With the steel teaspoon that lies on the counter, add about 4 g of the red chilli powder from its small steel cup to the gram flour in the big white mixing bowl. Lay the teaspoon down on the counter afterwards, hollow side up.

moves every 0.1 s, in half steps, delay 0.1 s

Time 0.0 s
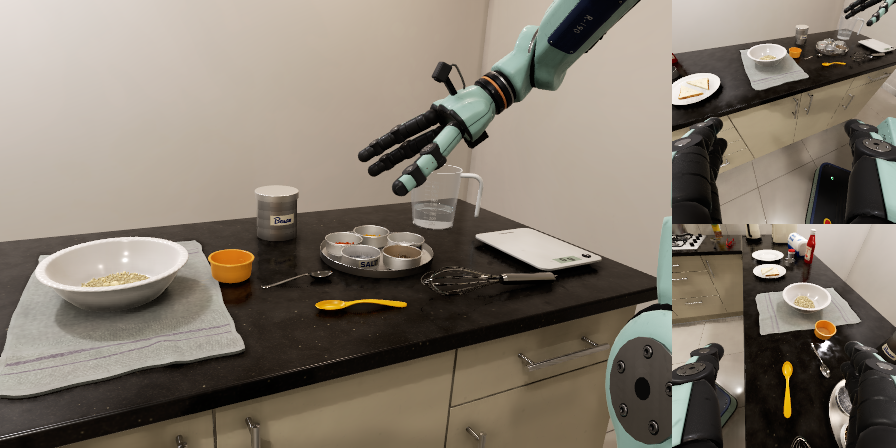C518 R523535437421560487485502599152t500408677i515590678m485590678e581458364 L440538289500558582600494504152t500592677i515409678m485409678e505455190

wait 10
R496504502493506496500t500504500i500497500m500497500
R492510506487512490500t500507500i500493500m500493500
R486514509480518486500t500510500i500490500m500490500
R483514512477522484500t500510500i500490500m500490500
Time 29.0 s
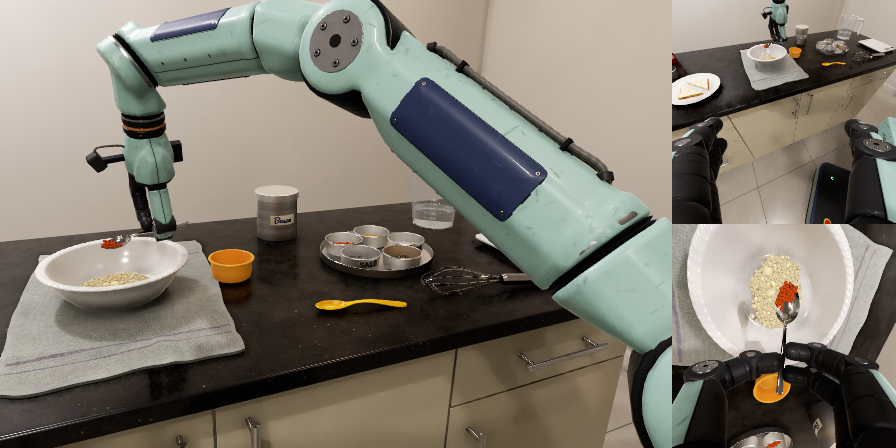C518 R430566451495596527451474583000t500487658i515508660m485508659e508496383 L440538289500558582600494504152t500592677i515409678m485409678e505455190

hold
R499496499508498494500
R497492497515498490500
R493492493522496485500
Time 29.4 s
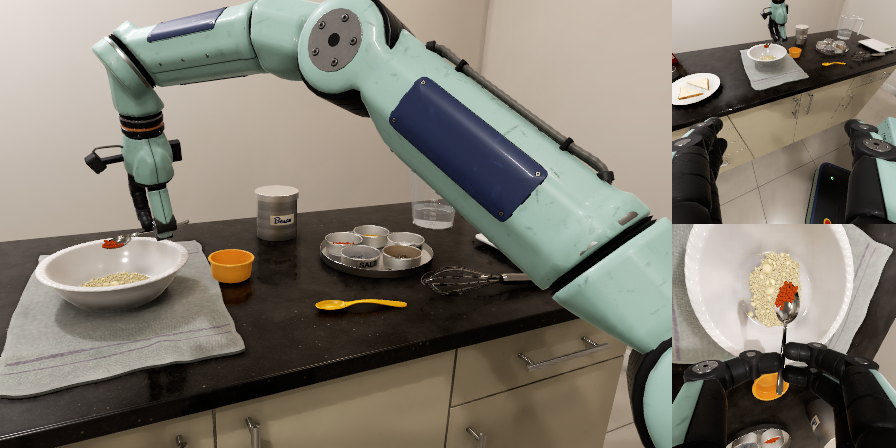C518 R430566452497595531450472582000t500487658i515508660m485508659e508496383 L440538290500558581600494504152t500592677i515409678m485409678e505455190

R494490495526494481500
R493490493528494479500
R491490492529492478500
R490490493529492478500
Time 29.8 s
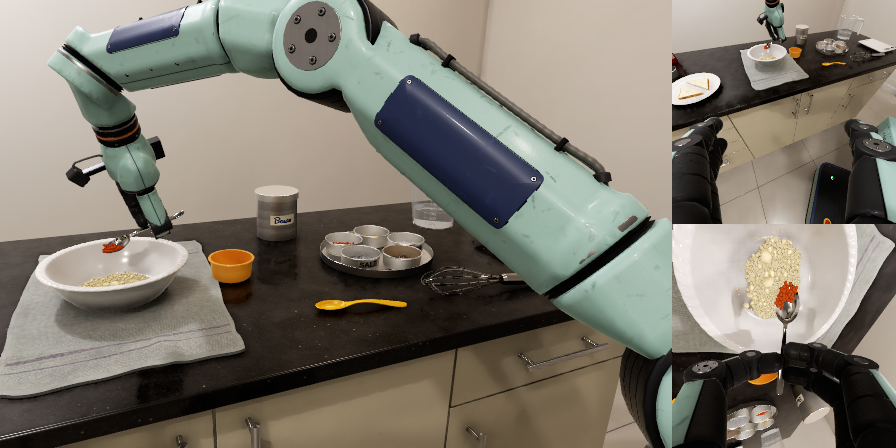C518 R429563451507588547442465574000t500487658i515508660m485508659e502495376 L440538289500558581600494504152t500592677i515409678m485409678e505455190

R490488493529490478500
R488490492529490478500
R488490492529488478500
R487494490528488477500
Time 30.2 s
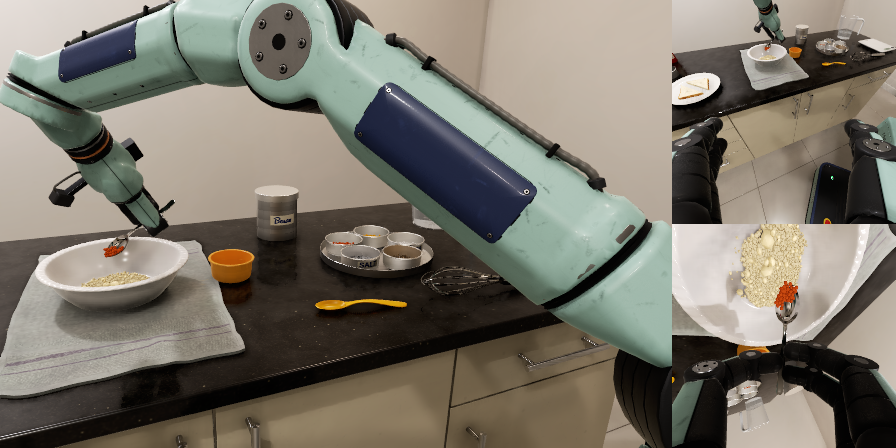C518 R427561450516574565431461561000t500487658i515508660m485508659e496495367 L440538289500558581600494504152t500592677i515409678m485409678e505455190

R487494490526488475500
R487494490526486475500
R487494490526484475500
R487496490523484475500
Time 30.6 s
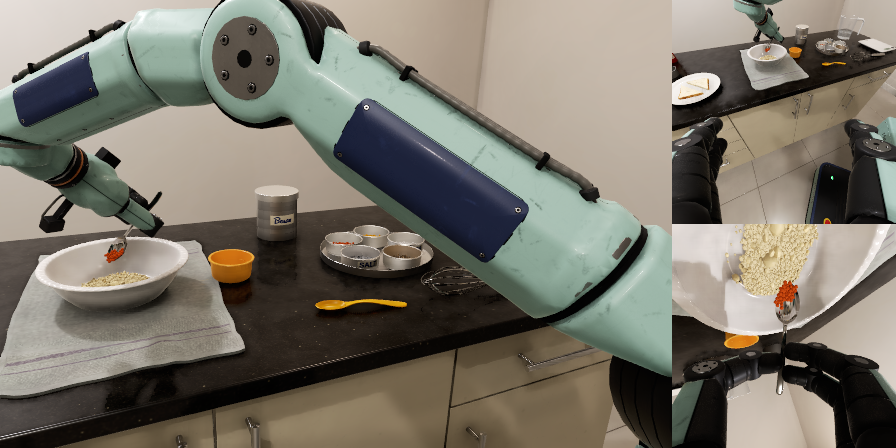C518 R424559448520555581417465544000t500487658i515508660m485508659e489498357 L440538289500558581600494504152t500592677i515409678m485409678e505455190

R486498492523486475500
R484500491523484475500
R484500491520484475500
R491498495512490484500
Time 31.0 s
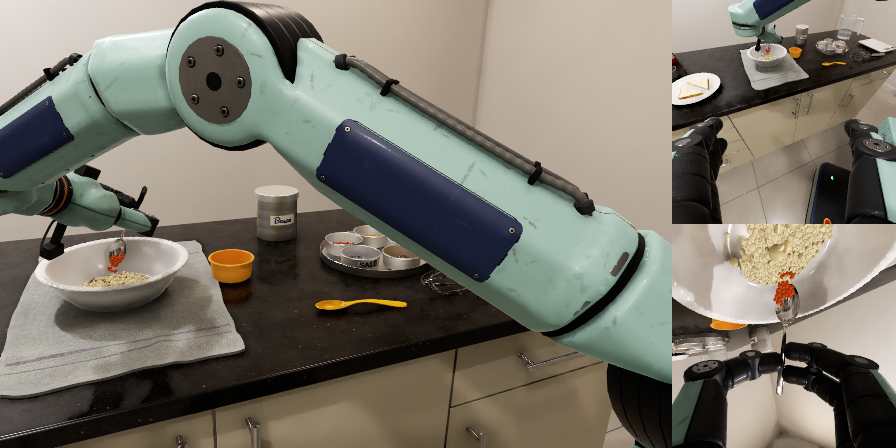C518 R421558447519539590408474530000t500487658i515508660m485508659e486500352 L440538289500558581600494504152t500592677i515409678m485409678e505455190

R501498501504498496500
R517494511496504507500e516484518
R536488523490508513500
R553478537485510519500
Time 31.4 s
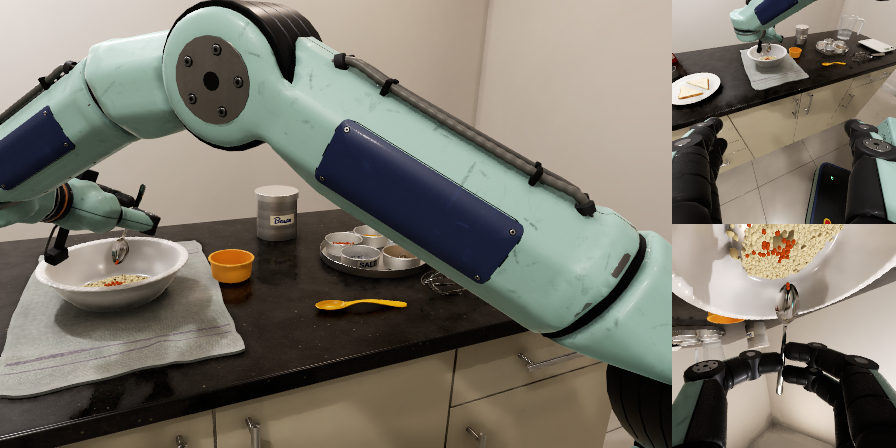C518 R423557448518537591408474529000t500487658i515508660m485508659e485500351 L440538289500558582600494504152t500592677i515409678m485409678e505455190

R565476545481512523500
R571476547477514525500
R572478549474516525500
R574482550473514526500
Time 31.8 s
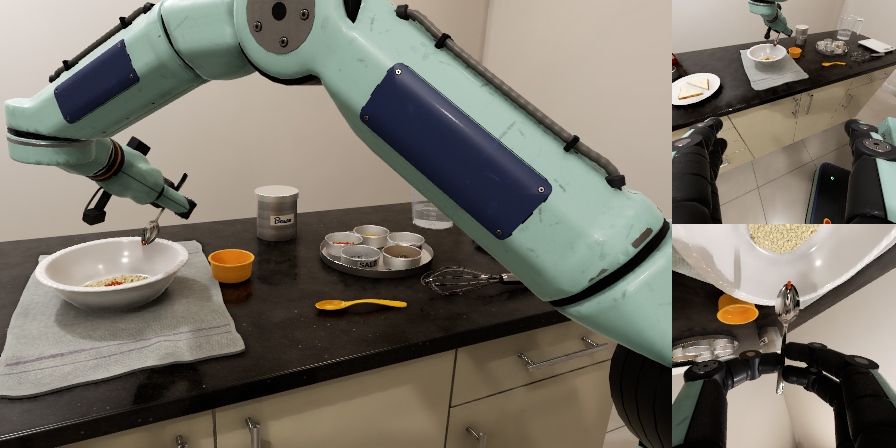C518 R437553457519553583416465542000t500487658i515508660m485508659e497489360 L440538289500558582600494504152t500592677i515409678m485409678e505455190

R572490549473512526500
R572498549474512525500
R572506549472512523500
R571510550470512524500
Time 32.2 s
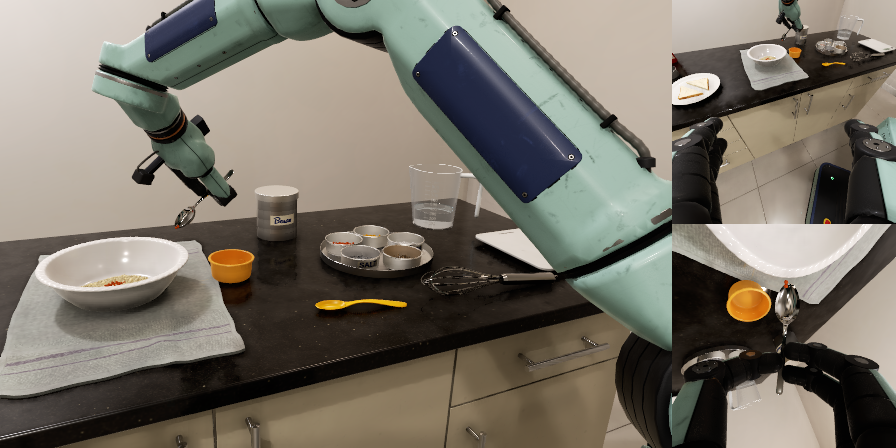C518 R452552467515571569428460557000t500487658i515508660m485508659e512481371 L440538289500558582600494504152t500592677i515409678m485409678e505455190

R569512549470510524500
R568514547470508524500
R568516547470508524500
R568516547470506524500
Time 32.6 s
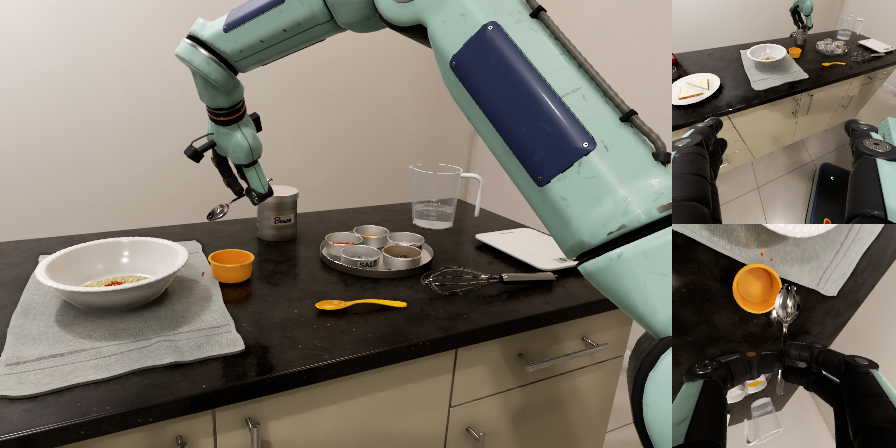C518 R468556478505587549441463572000t500487658i515508660m485508659e528480384 L440538289500558582600494504152t500592677i515409678m485409678e505455190

R568516547470504524500
R574516553471504522500
R581518557475502521500
R585520558492498512500
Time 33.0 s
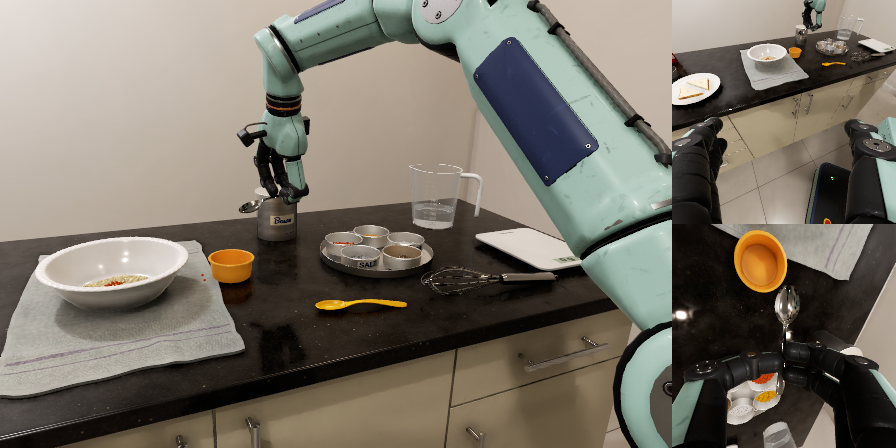C518 R481559487494594532448469580000t500488658i515508660m485508659e537484392 L440538289500558582600494504152t500592677i515409678m485409678e505455190

R588516561510494504500
R588512558523492496500
R590514559531492493500
R587522560534490490500
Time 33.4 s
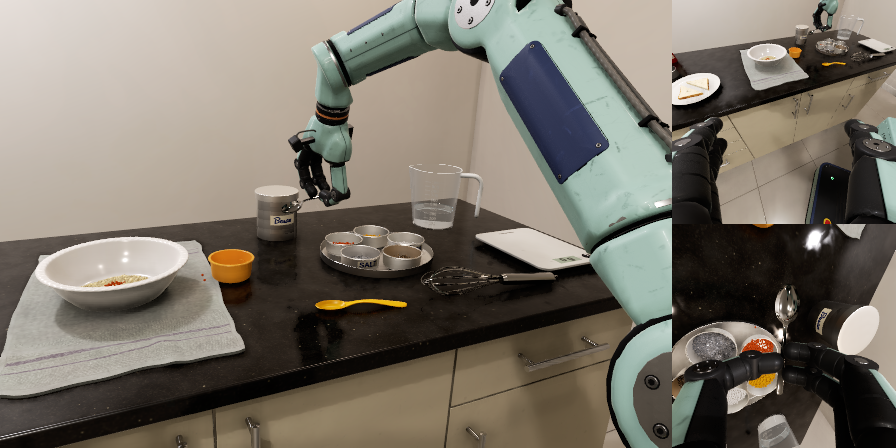C518 R502563502491590542444460573000t500488658i515508659m485508659e550483396 L440538289500558582600494504152t500592677i515409678m485409678e505455190

R582530555534490490500
R569536546529490492500e528492499
R556540536524492492500e520500505
R536540523517494494500
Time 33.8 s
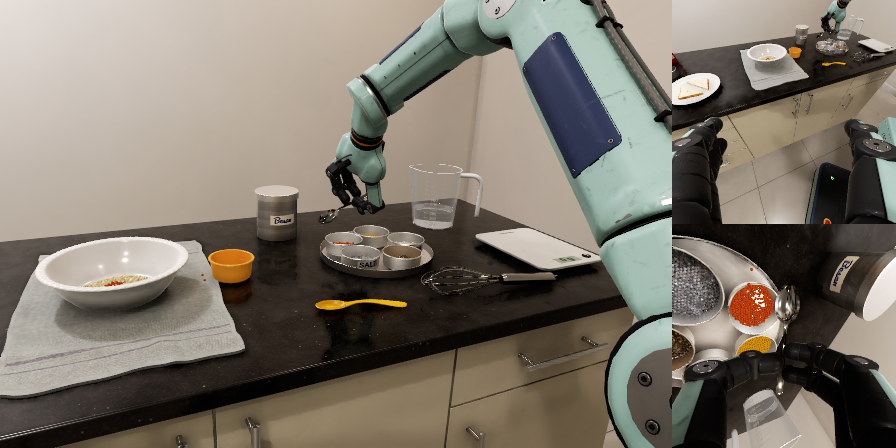C518 R516569511492581558437451561000t500488658i515508659m485508659e555481395 L440538289500558582600494504152t500592677i515409678m485409678e505455190

R519540512508496497500
R507536507504498498500
R506532503
R500528500
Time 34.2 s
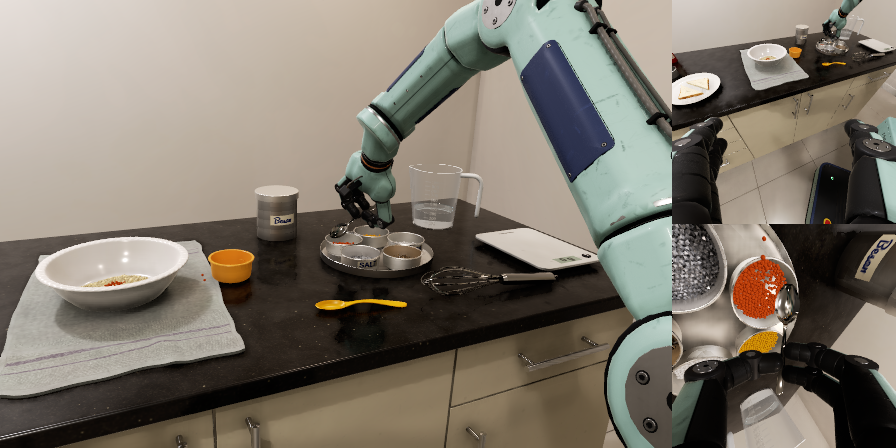C518 R520577514493578562435449556000t500488658i515508660m485508659e555483397 L440538289500558582600494504152t500592677i515409678m485409678e505455190

R499522499
R501516499500500503500
R501508499499500504500
R501504499
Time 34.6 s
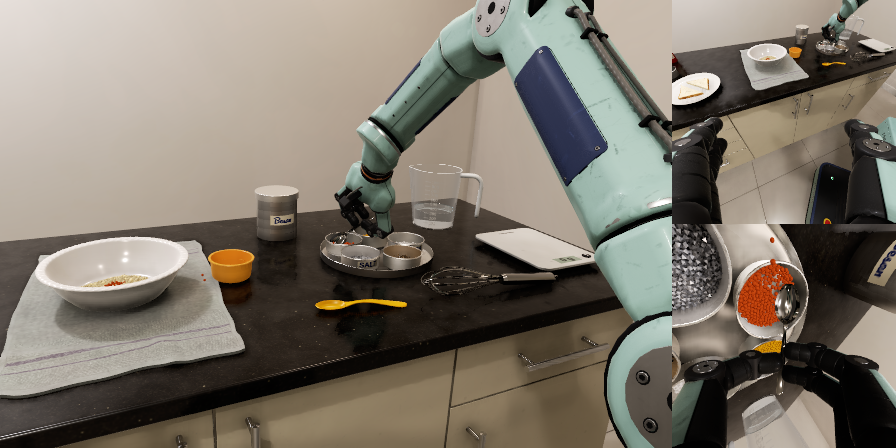C518 R520581514492578562435448556000t500488658i515508659m485508659e554484398 L440538289500558582600494504152t500592677i515409678m485409678e505455190

hold
hold
hold
hold
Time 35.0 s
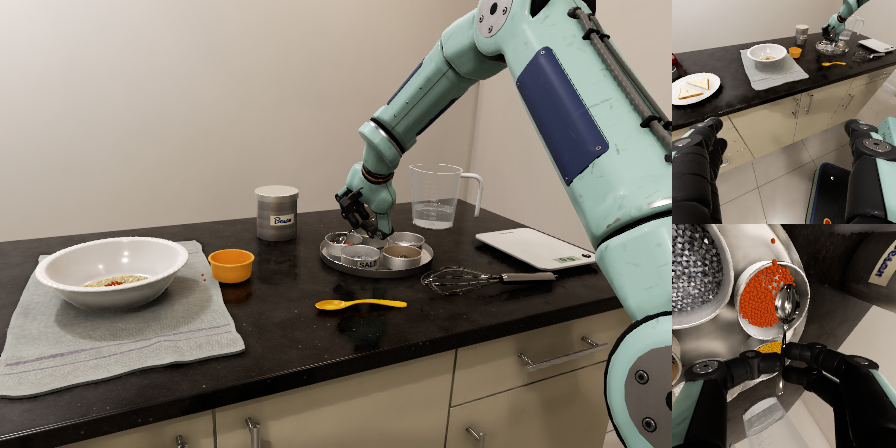C518 R520581514491578562436448556000t500488658i515508659m485508659e555484399 L440538289500558582600494504152t500592677i515409678m485409678e505455190

hold
hold
hold
hold
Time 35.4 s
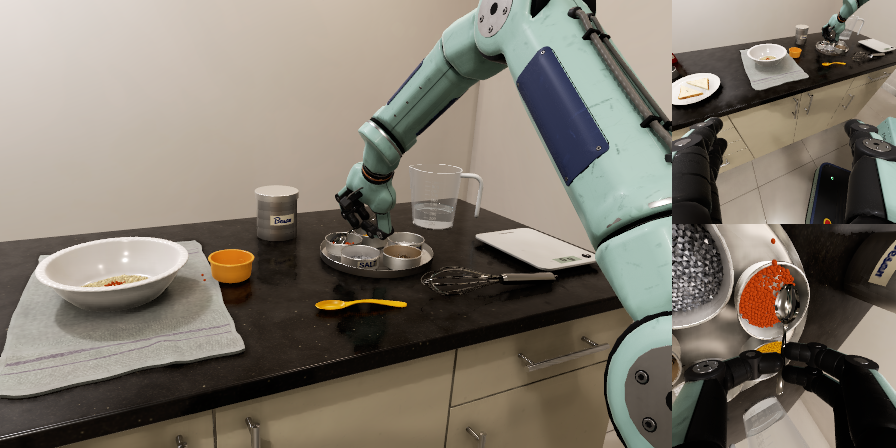C518 R520581514491578562436448556000t500488658i515508659m485508659e555484399 L440538289500558582600494504152t500592677i515409678m485409678e505455190

hold
hold
hold
hold
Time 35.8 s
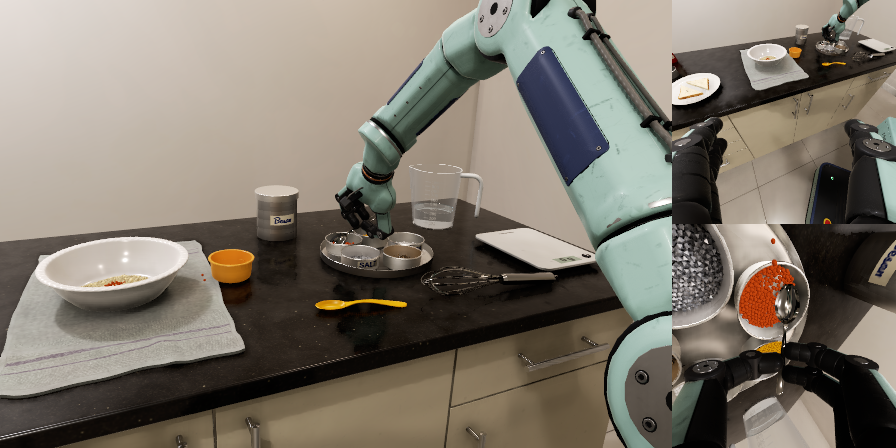C518 R520581514491578562436448556000t500488658i515508659m485508659e555484399 L440538289500558582600494504152t500592677i515409678m485409678e505455190

hold
hold
hold
hold
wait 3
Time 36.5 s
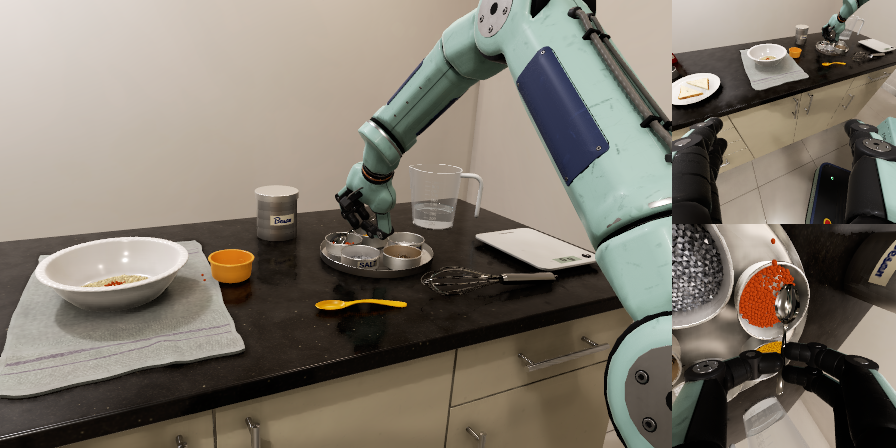C518 R520581514491578562436448556000t500488658i515508659m485508659e555484399 L440538289500558582600494504152t500592677i515409678m485409678e505455190

hold
hold
hold
hold
hold
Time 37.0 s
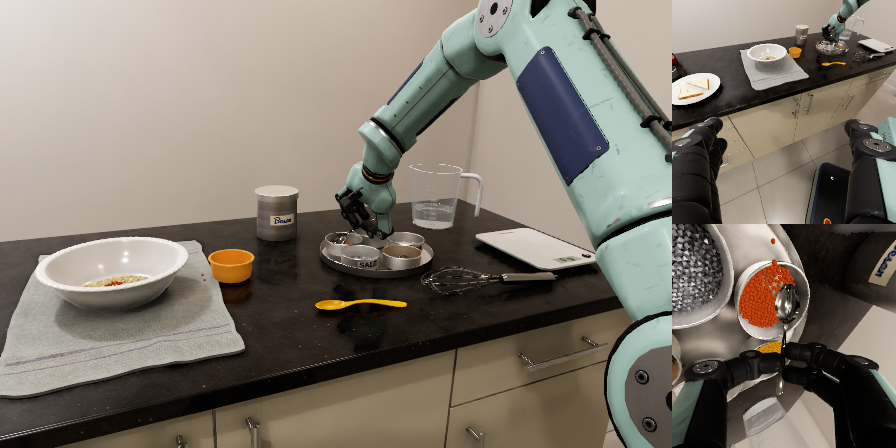C518 R520581514491578562436448556000t500488658i515508659m485508659e555484399 L440538289500558582600494504152t500592677i515409678m485409678e505455190

R501500496
R504500490
R507500484
R509500481
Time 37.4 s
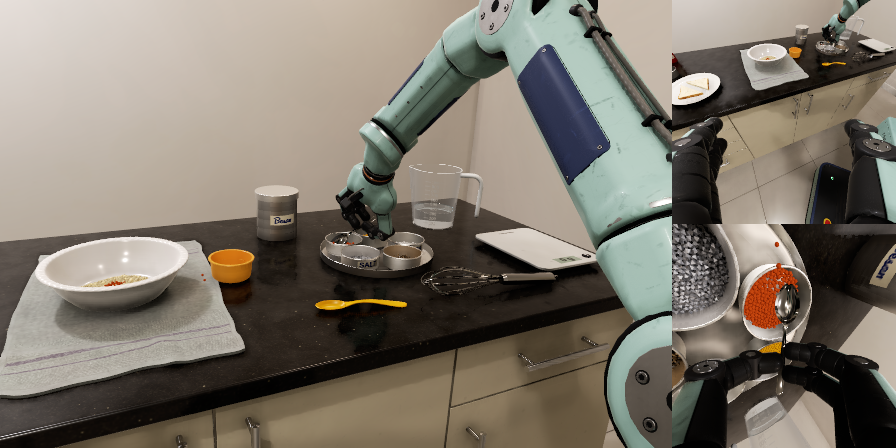C518 R520582513491578562436448556000t500488658i515508659m485508659e555484398 L440538289500558581600494504152t500592677i515409678m485409678e505455190

R512500478
R512500478499500499500
R511500480494502497500
R511500483489506498500
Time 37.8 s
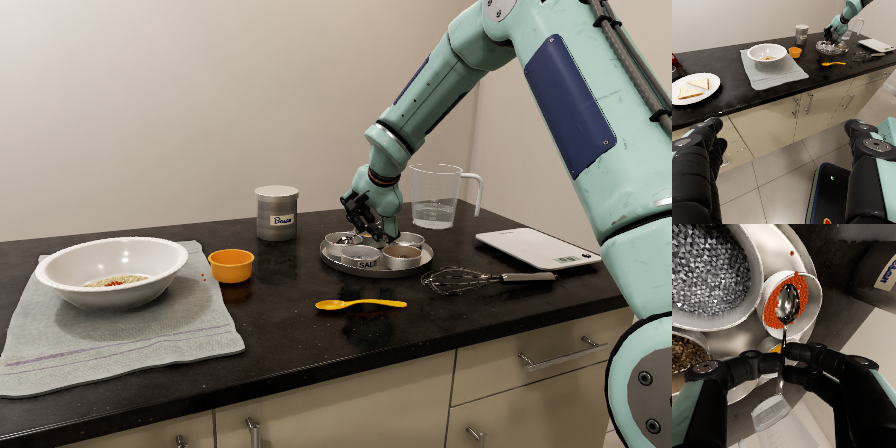C518 R523582508492578562436449557000t500488658i515508659m485508659e556481395 L440538289500558582600494504152t500592677i515409678m485409678e505455190

R508500488483510495500
R507500493476512494500
R501500499470514491500
R501502501469514490500
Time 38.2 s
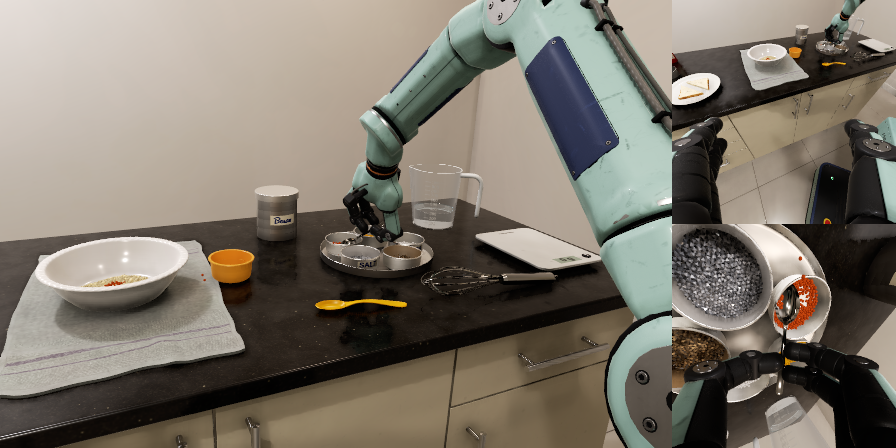C518 R525582506499586550439460568000t500488658i515508660m485508659e556482396 L440538289500558582600494504152t500592677i515409678m485409678e505455190

R499502504469514490500
R502502504470514488500
R500494503480510492500
R497488503
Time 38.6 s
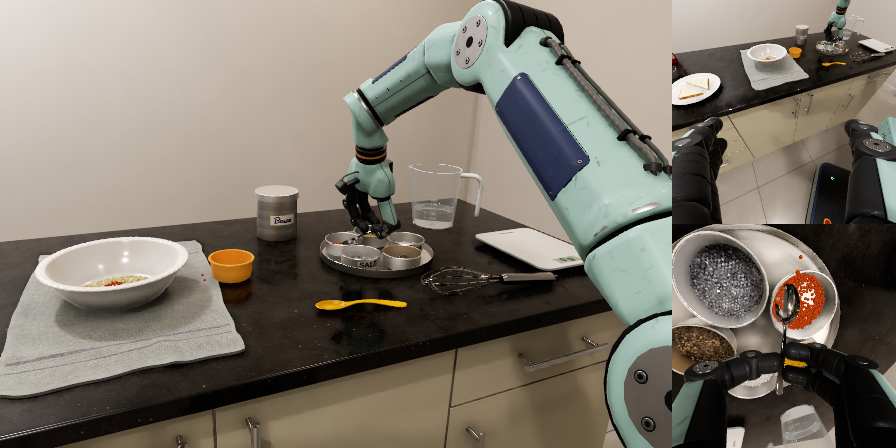C518 R525582506510595530444481580000t500488658i515508660m485508659e551493404 L440538289500558582600494505152t500592677i515409678m485409678e505455190

R495484509507494501500
R491490516520484505500
R489492520526478508500
R488492519527478509500
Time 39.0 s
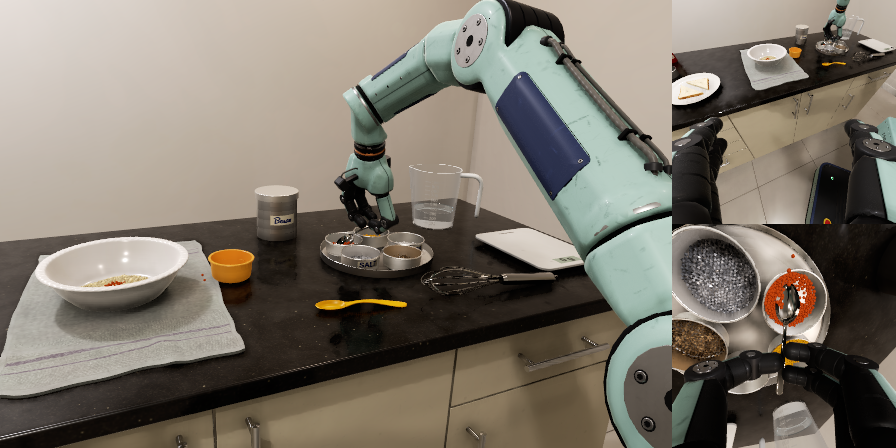C518 R523580509506593537439474575000t500488658i515508660m485508659e551493404 L440538289500558581600494504152t500592677i515409678m485409678e505455190

R485494519526476511500
R482496519526476511500
R485500519526476511500
R484502517524476512500
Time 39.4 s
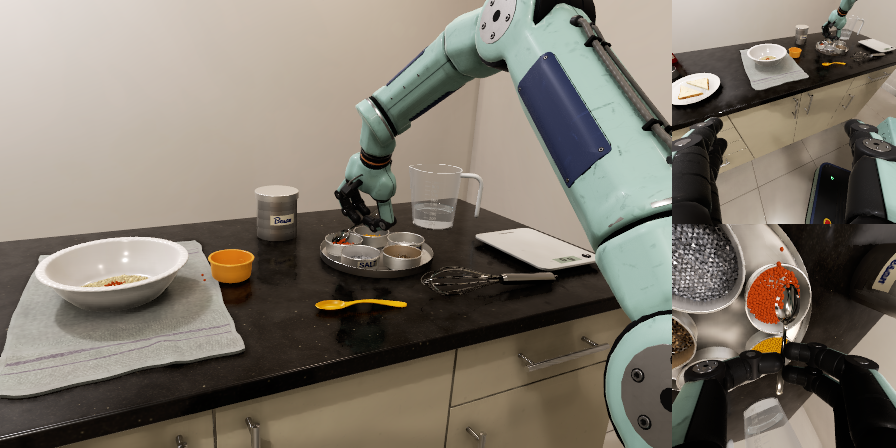C518 R520579513493584554430458557000t500488658i515508660m485508659e556487401 L440538289500558582600494504152t500592677i515409678m485409678e505455190

R488508510516482509500
R496512504
R500512500
R500508500500500503500
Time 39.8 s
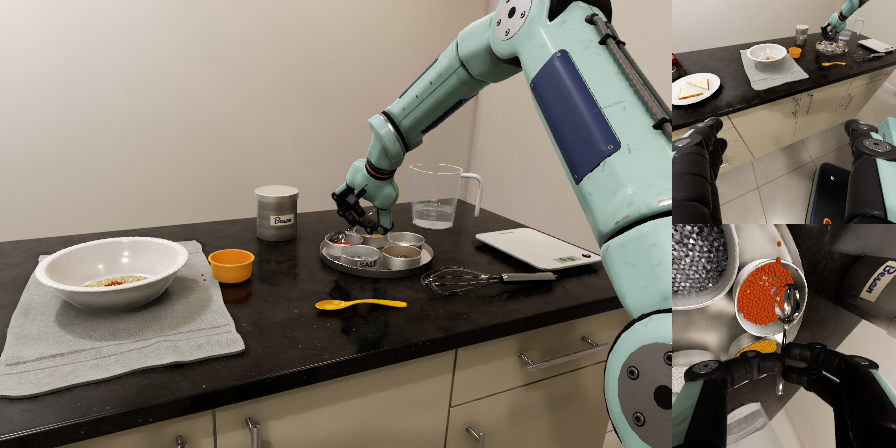C518 R518581515483578560427449546000t500488658i515508660m485508659e560486401 L440538289500558582600494504152t500592677i515409678m485409678e505455190

hold
R501502499
hold
R500500500
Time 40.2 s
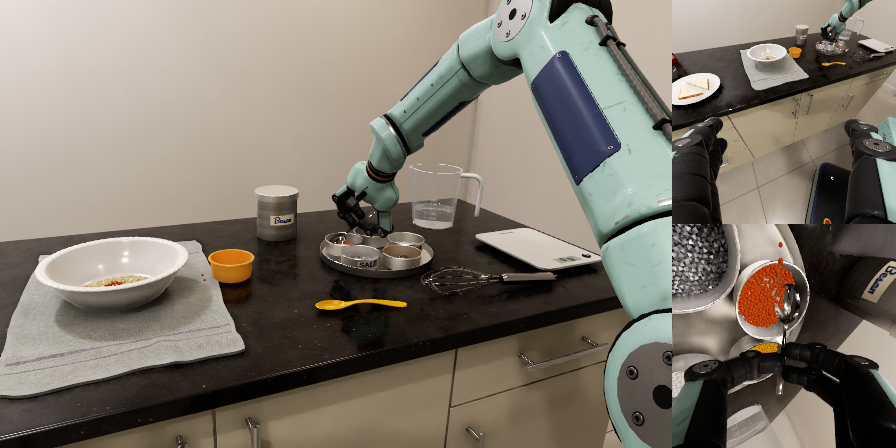C518 R518581515482578560428449546000t500488658i515508660m485508659e561486401 L440538289500558582600494504152t500592677i515409678m485409678e505455190

hold
hold
hold
hold
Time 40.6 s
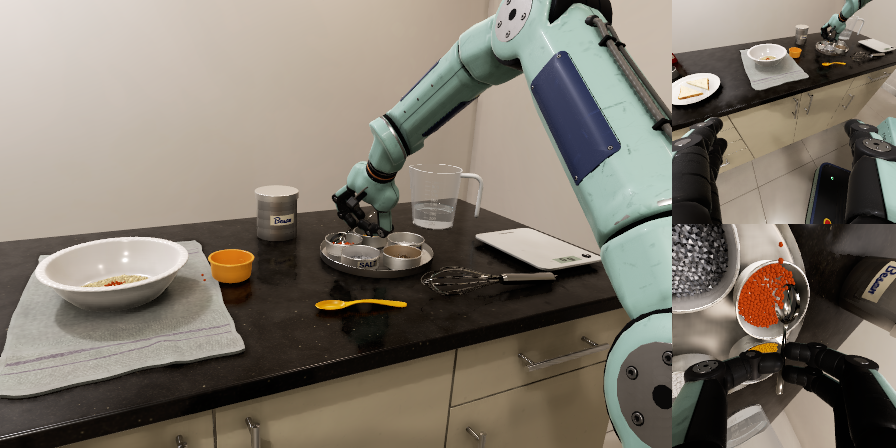C518 R518582515482578560428449546000t500488658i515508660m485508659e561486401 L440538289500558582600494504152t500592677i515409678m485409678e505455190

hold
hold
hold
hold
